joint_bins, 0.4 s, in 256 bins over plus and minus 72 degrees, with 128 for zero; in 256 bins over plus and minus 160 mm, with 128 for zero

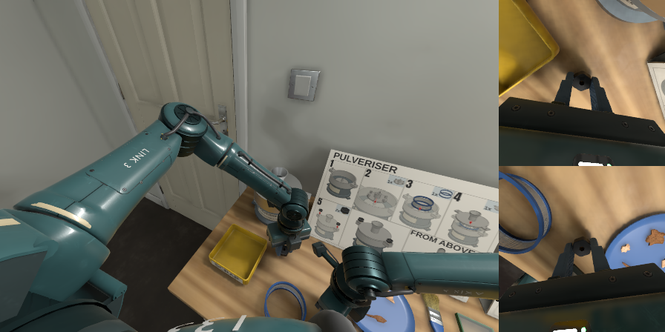R joints 87 29 -120 122 -110 65 -142, 310 -95 30, 0 1 -100, 86 -51 -1, 28. L joints 95 13 -126 96 92 -55 118, 412 41 28, 0 0 -100, 60 -80 0, 28. Torso joints 381. Base. Camera 110 33 563, 74 30 -60, 38 -92 0

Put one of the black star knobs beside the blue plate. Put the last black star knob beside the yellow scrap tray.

125 127 127 125 126 126 128 0 125 127 127 125 126 129 127 0 128 128 128 128
